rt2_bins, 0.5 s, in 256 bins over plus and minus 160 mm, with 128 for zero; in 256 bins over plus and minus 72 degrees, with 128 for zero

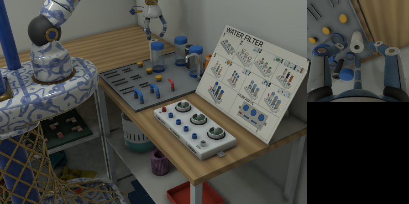R 580 213 148, 0 1 -100, 83 55 0, 58, tips 0 -37 146, 32 18 146, -32 19 146. Base. Camera -135 -1278 782, 36 77 -52, 89 -45 -6

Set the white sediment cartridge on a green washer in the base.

0 126 127 94 128 128 128 152 128 128 128 128 128 128 128 128 128 128 128 128
